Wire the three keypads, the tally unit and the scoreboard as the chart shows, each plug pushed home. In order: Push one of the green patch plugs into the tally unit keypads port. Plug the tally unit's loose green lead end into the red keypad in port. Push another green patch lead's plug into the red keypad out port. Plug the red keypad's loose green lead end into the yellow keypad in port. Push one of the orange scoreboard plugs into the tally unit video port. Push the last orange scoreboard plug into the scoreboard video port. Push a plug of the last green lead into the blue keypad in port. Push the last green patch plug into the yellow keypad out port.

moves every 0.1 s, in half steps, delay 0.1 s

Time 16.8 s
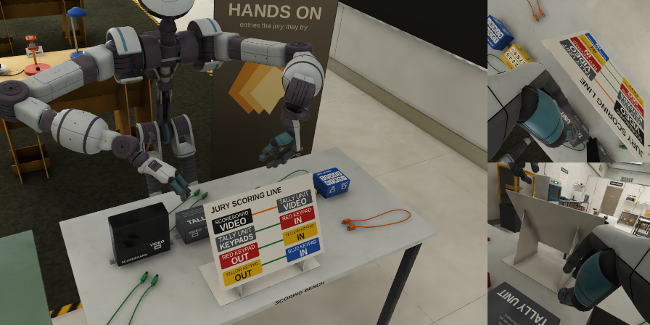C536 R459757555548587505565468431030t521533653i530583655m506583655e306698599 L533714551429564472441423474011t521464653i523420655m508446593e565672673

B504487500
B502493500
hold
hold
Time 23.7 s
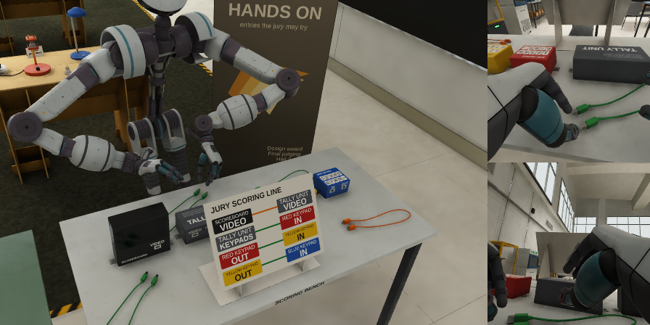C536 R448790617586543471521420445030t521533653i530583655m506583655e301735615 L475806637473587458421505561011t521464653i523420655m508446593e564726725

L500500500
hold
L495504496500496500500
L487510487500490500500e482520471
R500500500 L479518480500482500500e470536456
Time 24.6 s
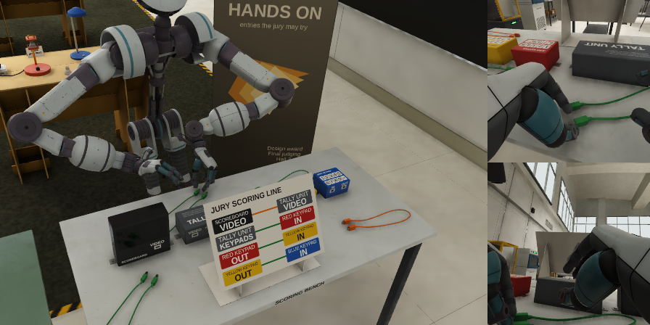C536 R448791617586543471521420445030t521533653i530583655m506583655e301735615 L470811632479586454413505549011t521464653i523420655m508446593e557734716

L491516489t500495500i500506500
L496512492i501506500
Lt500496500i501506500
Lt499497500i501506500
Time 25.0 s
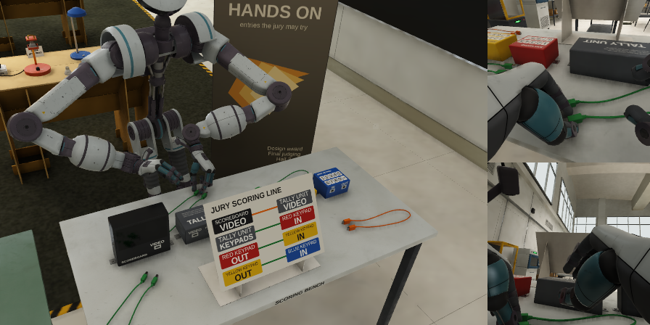C536 R448790617586543471521419445030t521533653i530583655m506583655e301735615 L469813630480586454412505547003t523460653i524426655m508446593e554737713

Lt499497500i501506500
Lt499499500i501504499
Lt499495498i501507497m500500497
L501500498t499490497i501511496m500501496
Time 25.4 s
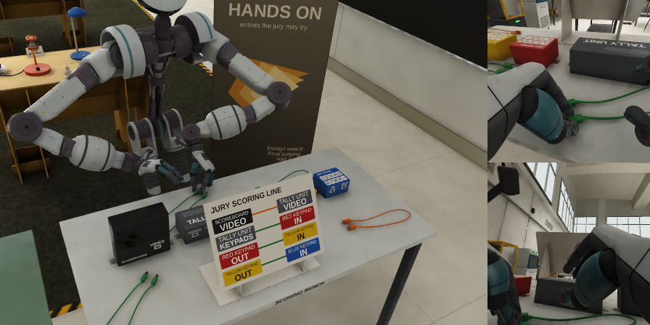C536 R448791617586543471521420445030t521533653i530583655m506583655e301735615 L469813630480586454412505547001t523459653i525429656m508446593e554737713

L501488498i501511496m500500496
L501472496503500499500t500488497m500500496e505480491
L500458494508502501500t501492498i501507498m500500496e507464485
L497456489516506501500t502493498i501506498m500500496e509454480
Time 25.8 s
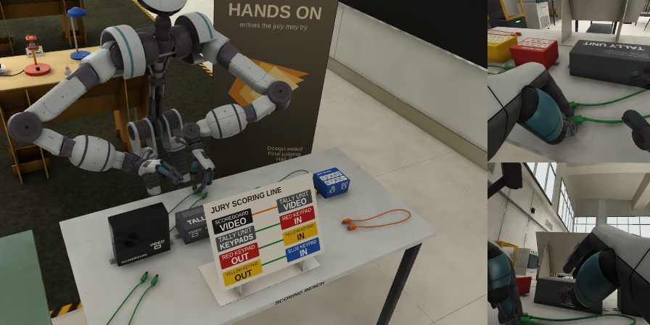C536 R448791617586543471521420445030t521533653i530583655m506583655e301735615 L469810629480587455412504547000t521458653i524430655m508446587e554736713

L497462484522508503500t502495499i501505499m500500496e508452477
R497502501501502498500 L496470480528510503500m500500496e505450472
R495502503503506497500 L496472475530512504500i501506498m500499497e502446469
R490506505506510494500 L496472475534512505500t501493498i501507497m500499498e499444466
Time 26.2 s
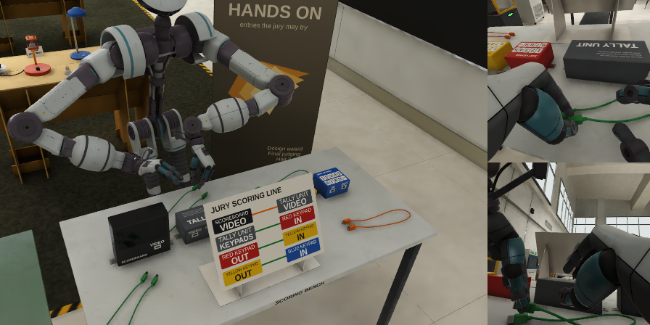C536 R448791617586542471521419445030t521533653i530583655m506583655e301735615 L468803627477592468414496551000t522459653i524429655m508446583e555727708

R487506506509512492500 L496474475534512505500t501492498i501508497m500499498e495446465
R487508508509514491500 L495472477534512505500t501490497i501509497m500499498
R489506507512516489500 L495474477532512504500t502489497i502510497
R491508508512516489500 L497476478532512504500t502488497i502511497
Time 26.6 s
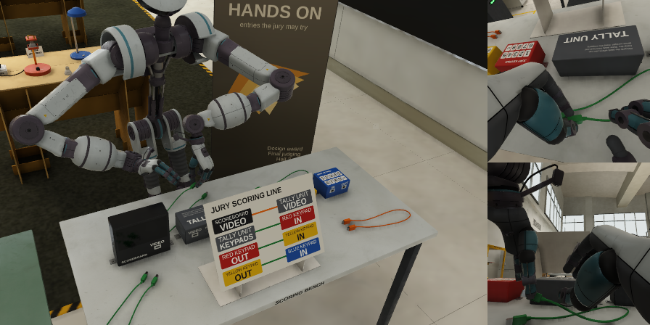C536 R445792618585539466511422438030t521533653i530583655m506583655e301739617 L467798623472596494420480556001t522458653i524430655m508444580e554717701

R494506506509516491500 L494480479528510503500t502491498i501510497m500500499
R498506506508514490500 L496480480526508504500t502490497i501511496
R501506504507514492500 L495484484524508504500t502491498i501510497
R506506506509512492500 L497484484520508503500t502494498i501506498e484476473
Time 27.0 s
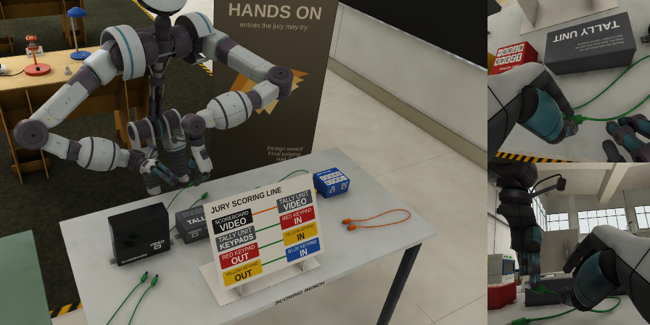C536 R444793619584535460498427432030t521533653i530583655m506583655e303745619 L466793620470594515424466556001t522458653i524430655m508444579e551711695

R511504504506510494500 L496488486518508502500t502495499i501504499m500500501
R518504502506508496500 L497488489516506503500
R522504499 L499494491514504503500m500501502
R521500501 L498492493508502501500
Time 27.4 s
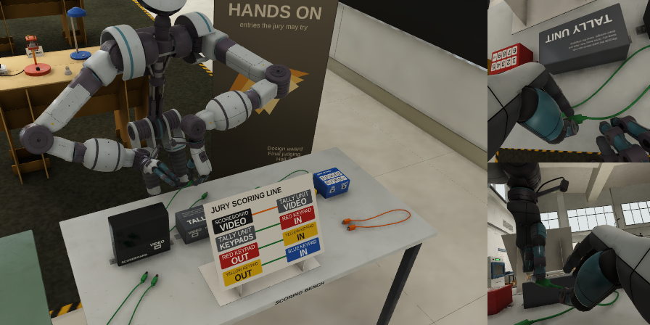C536 R446794619583534456491430429030t521533653i530583655m506583655e306752621 L465791618469591528428458555001t523458653i525429655m508444580e548707690

hold
R502500501
R500500500
hold
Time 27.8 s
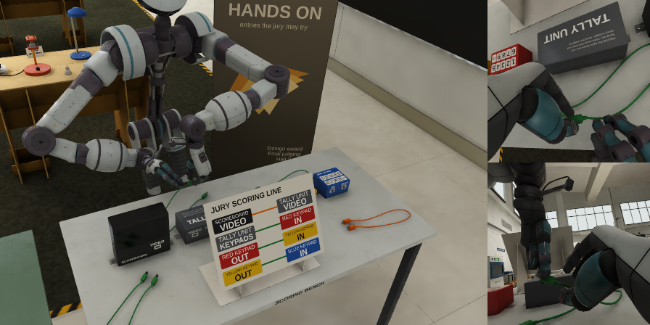C536 R448794619583534455491430429030t521533653i530583655m506583655e308754621 L465790617469590531428457554001t523458653i525429655m508445581e547707689

R504500499501502498500
R516498501506506494500
R533496503509510491500
R542496501509512491500e544550508
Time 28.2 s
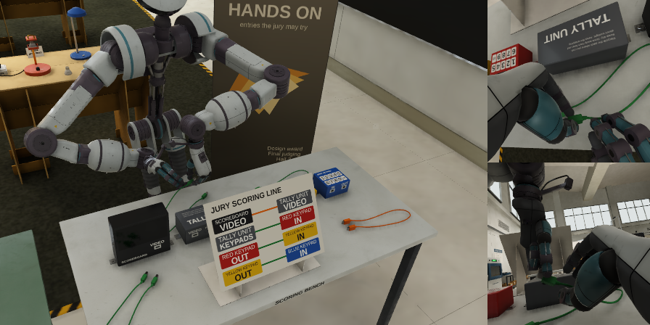C536 R450793619583533454487432428030t521533653i530583655m506583655e309756622 L465790617469590531428457554001t523458653i525429655m508445581e547707689

R542498499509512492500t500502500i500498500m500497500e544546506
R535498497t500506500i500494500m500494500
R527500496
Rt500505500i500494500m500494500
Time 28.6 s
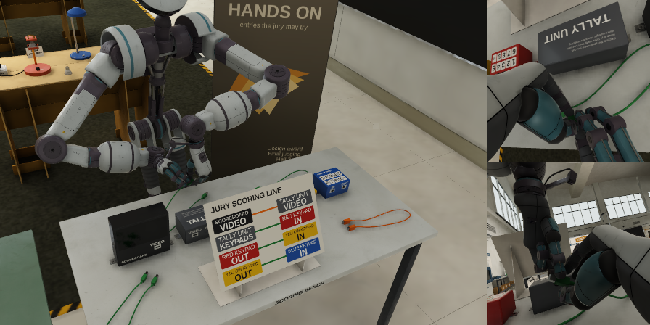C536 R458792619581532451480436426025t521535653i530581655m506580655e317764623 L465790617469590531428457554001t523458653i525429655m508445581e547707689

Rt500504500i500494500m500494500
R500500500t500504500i500494500m500494500
Rt500504500i500494500m500494500
Rt500500499i500499499m500497499
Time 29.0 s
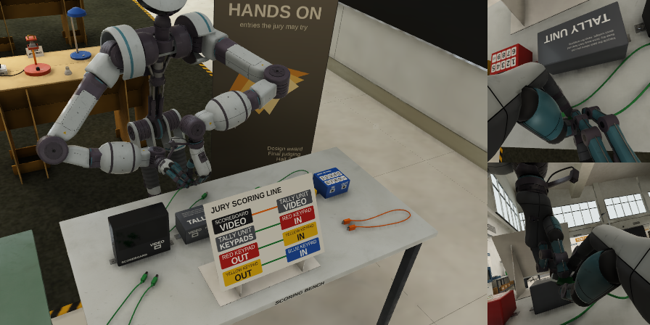C536 R459793618581532451480436426012t522541654i530574655m506572655e319765623 L465790617469590531428457554001t523458653i525429655m508445581e547707689

Rt501509497i500493497m500497498
Rt501520494i500486495m500493497 Lm500500501
Rt502526492i499481494m500491496
Ri499482494
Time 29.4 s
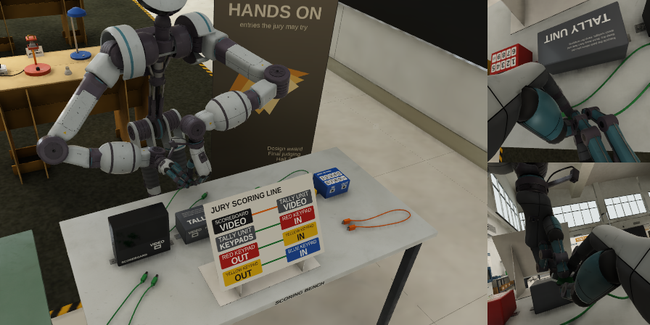C536 R459793618581532451480436426010t522542653i530572655m506571655e319765623 L465790617469590531428457554001t523458653i525429655m508445581e547707689

hold
hold
Lt501496499i500504499
L501498498t500499500i500501500
Lt500501500i500499500
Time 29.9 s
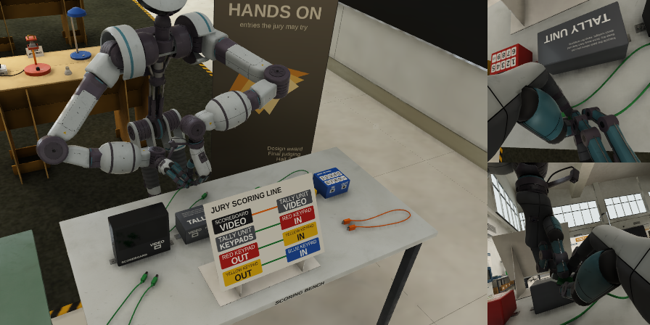C536 R459793618581532451480436426009t521542653i530572655m505570655e319765623 L465790617469590531428457554001t522458653i524428656m508445582e547707689

L504494499
L516478501498500499500t501501500i500499500
L530464506492498499500t501501500
L537472515480492497500t500503500i499497500
